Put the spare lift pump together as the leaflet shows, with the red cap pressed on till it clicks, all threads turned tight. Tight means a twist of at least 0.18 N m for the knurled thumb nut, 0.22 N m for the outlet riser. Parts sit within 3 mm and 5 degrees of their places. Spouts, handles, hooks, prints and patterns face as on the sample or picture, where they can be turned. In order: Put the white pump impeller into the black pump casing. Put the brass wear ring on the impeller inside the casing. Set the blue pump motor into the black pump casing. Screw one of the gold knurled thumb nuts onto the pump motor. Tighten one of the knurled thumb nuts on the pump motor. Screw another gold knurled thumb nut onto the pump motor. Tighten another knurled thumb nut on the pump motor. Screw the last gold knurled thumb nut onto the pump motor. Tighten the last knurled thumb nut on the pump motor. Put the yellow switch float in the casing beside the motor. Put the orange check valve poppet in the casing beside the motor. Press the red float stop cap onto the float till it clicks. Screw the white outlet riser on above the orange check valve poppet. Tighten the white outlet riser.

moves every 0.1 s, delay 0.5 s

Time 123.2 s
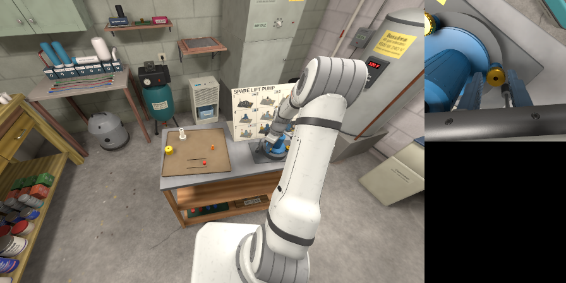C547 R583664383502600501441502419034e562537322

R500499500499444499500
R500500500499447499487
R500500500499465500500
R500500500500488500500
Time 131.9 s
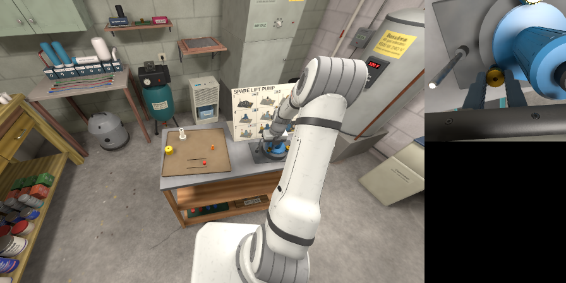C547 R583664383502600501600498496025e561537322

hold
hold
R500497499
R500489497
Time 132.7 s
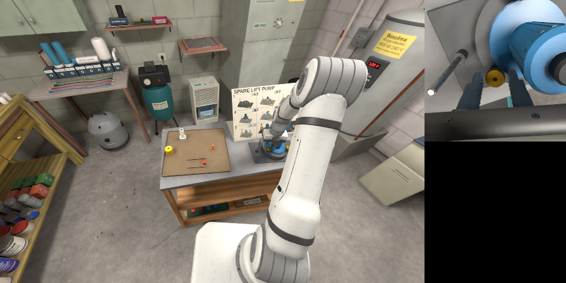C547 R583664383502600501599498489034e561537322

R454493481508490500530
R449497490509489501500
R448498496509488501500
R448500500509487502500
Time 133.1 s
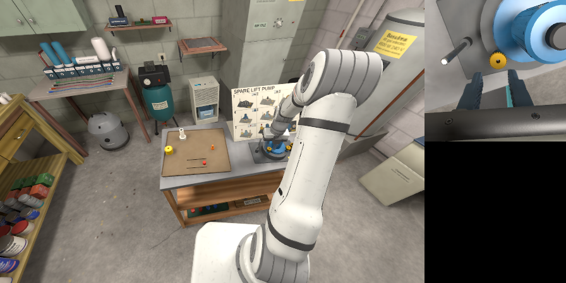C547 R578656375502600504600498493034e557530312

R446501503509487502500
R446502506510488503500
R447502507509488503500
R456502507508490503500
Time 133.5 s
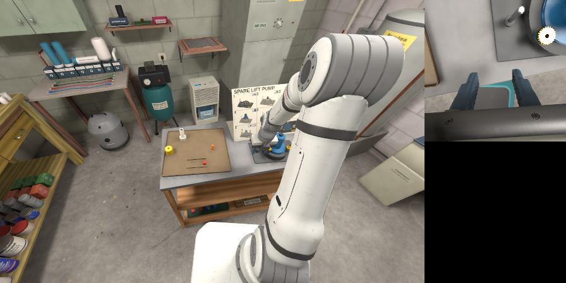C547 R557654370501599517600498509055e548523303

R463501507506492503500
R467500507505492503500
R469500507505493502500
R473501506505494502500
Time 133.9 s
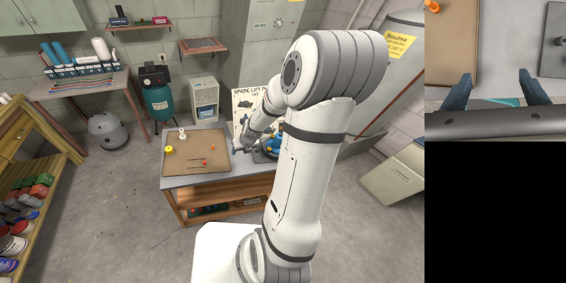C547 R537655371494596529597498525064e542522302

R475501505504494503500
R474500505504494503500
R471500506505494503500
R468501507506493503500
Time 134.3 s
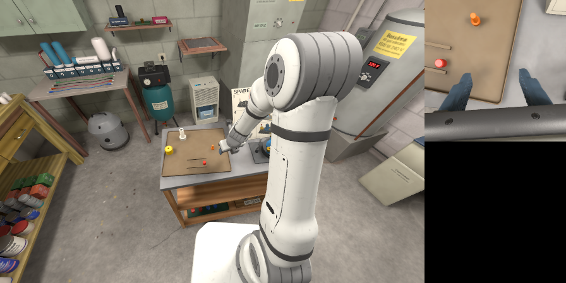C547 R519656375486592537593498538064e535524304

R466502507506492504500
R461502508506491504500
R455503509507490505500
R451503509507489506500
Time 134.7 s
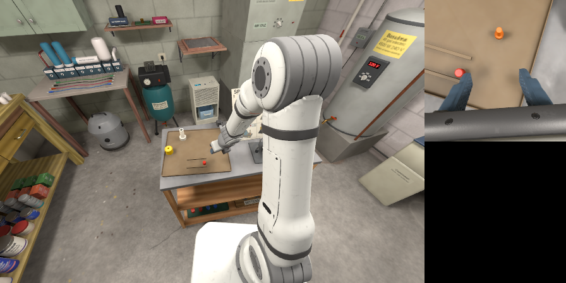C547 R508656377480589541589499546064e531525306

R451503509507489506500
R452503508506489506500
R453504508506489506500
R455504508506490506500
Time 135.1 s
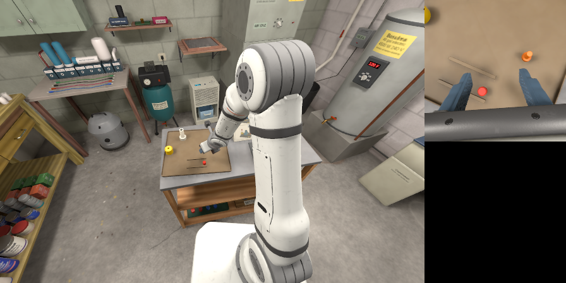C547 R491658381469583546582499557064e524528310

R456504508505490506500
R457505507505491506500
R459506507505491506500
R464507506504492505500
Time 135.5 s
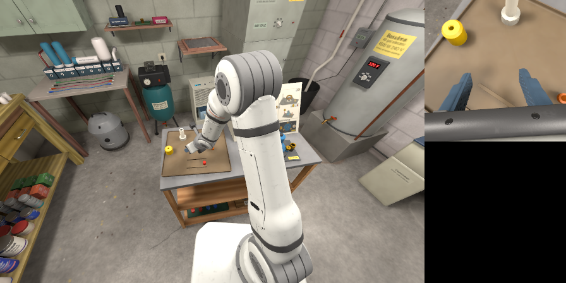C547 R470659385455576547572499569064e516534315

R471508506502494504500
R481507504501496503500
hold
hold
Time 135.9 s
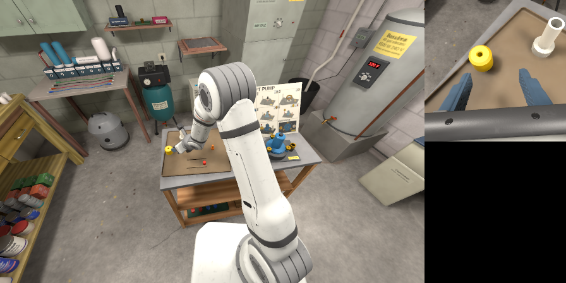C547 R452661389443568546562499579064e508541321

hold
hold
R497506502
R495512503
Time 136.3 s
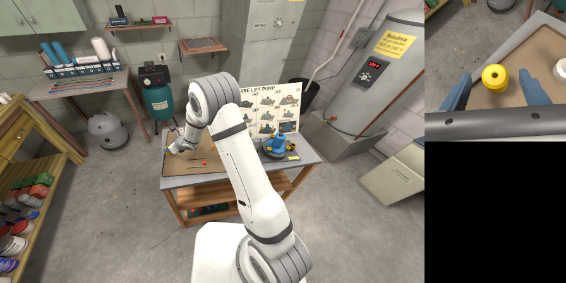C547 R443664390437565543557500582064e504546324

R493516504
R494516504
R494515504
R495513503
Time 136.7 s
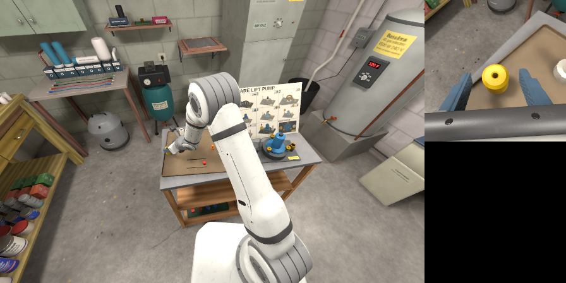C547 R443665391437565543557500582064e503547325

R497507502
hold
hold
R500500500500500500476
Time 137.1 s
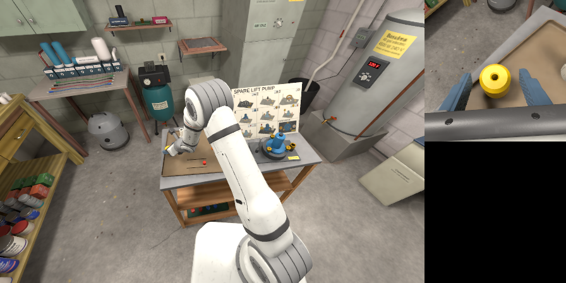C547 R440672393437565543557500582064e500553328

R500500500
hold
hold
hold
hold
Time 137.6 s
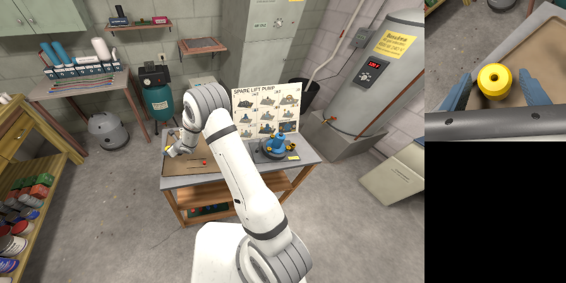C547 R439674393437565543557500582064e499555329

R501498500
R502490500
R506481500500501500500
R521477500501502500500
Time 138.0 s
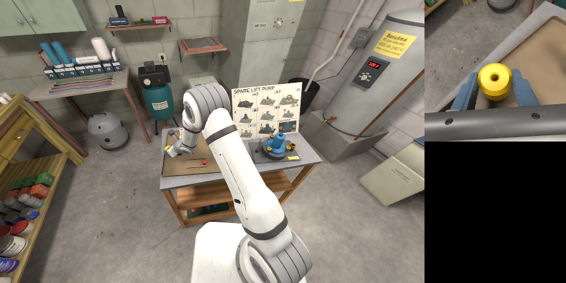C547 R439674393437565543557500582043e499555329

R537476500501504500500
R546479500500505500500
R548482500500505500500
R549484500500505500500
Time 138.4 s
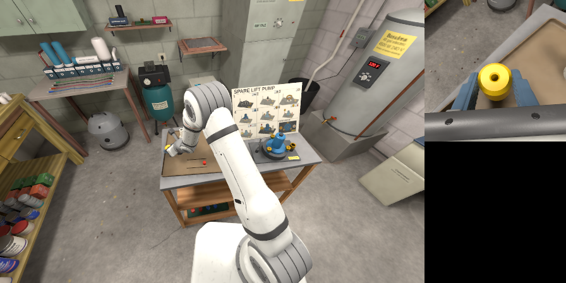C547 R440670393437565544557500582043e501552327

R551485500500505500500
R551486500500505500500
R550487500500505500500
R550488500499505500500
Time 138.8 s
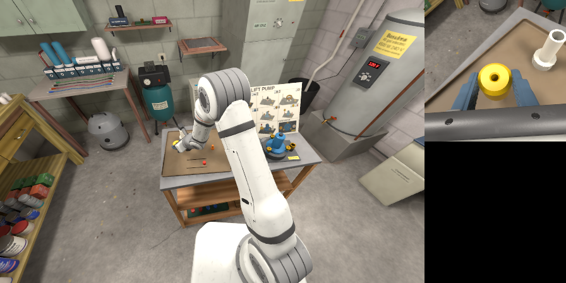C547 R458661393440564548562499578043e512542324

R551488500499505500500
R551488501500505500500
R551489501500505500500
R550489500500505500500
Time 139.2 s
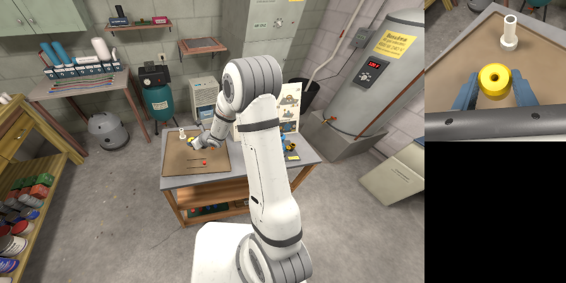C547 R480655392444564552568499573043e525535320

R550489500500505499500
R549490500500505499500
R549490500500505500500
R548491500500505500500
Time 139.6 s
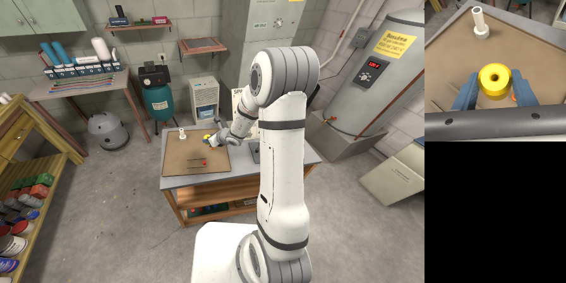C547 R502650392447564556573500568043e537530315

R547491500500505500500
R545491500500505500500
R545492501500505500500
R544493501500504500500
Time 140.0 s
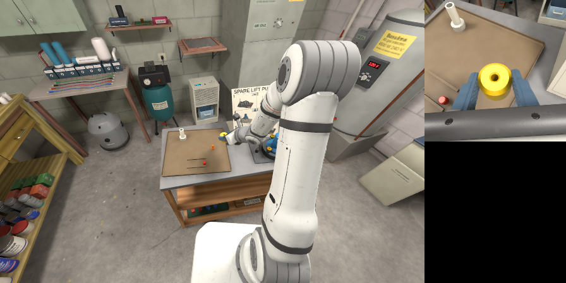C547 R524645392452564560578500563043e547527310

R544493500500504499500
R543494500500505499500
R540496500500504500500
R533501500500503500500
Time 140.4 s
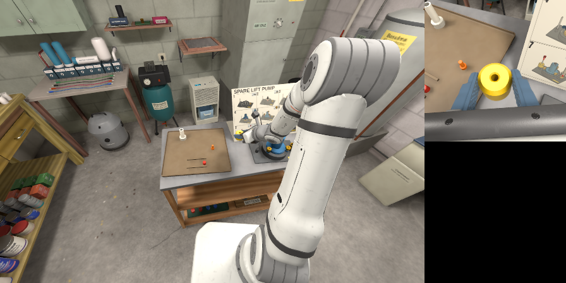C547 R543641392456564563582500557043e555526306

R526504500500503500500
R514503500
R505501500
hold
